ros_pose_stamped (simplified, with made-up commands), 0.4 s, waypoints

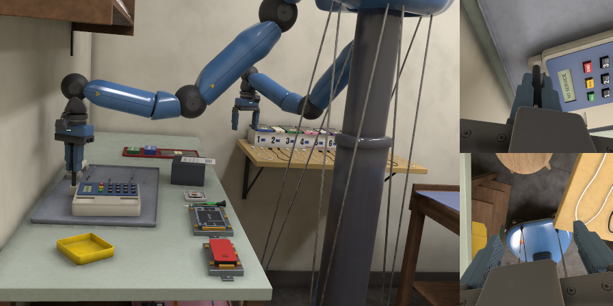R 567 -65 136, 0 0 -100, 0 -100 0, 94. L 267 744 90, 0 0 -100, -77 -64 0, 13. Base. Camera -1040 1137 441, 80 -57 -21, -56 -82 8
right_pose: {position: {x: 0.5674, y: -0.0655, z: 0.1358}, orientation: {x: 1.000, y: 0.000, z: 0.000, w: 0.000}}
right_gripper: {position: 0.0940}
left_pose: {position: {x: 0.2673, y: 0.7443, z: 0.0904}, orientation: {x: -0.905, y: 0.425, z: -0.001, w: 0.000}}
left_gripper: {position: 0.0129}
base: {forward: 0.0000, left: 0.0000, turn_left: 0.000}

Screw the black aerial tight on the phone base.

right_pose: {position: {x: 0.5673, y: -0.0656, z: 0.1359}, orientation: {x: 1.000, y: 0.000, z: 0.000, w: 0.000}}
left_pose: {position: {x: 0.2675, y: 0.7432, z: 0.0899}, orientation: {x: -0.796, y: 0.605, z: -0.001, w: 0.000}}
left_gripper: {position: 0.0106}
base: {forward: 0.0000, left: -0.0001, turn_left: 0.000}
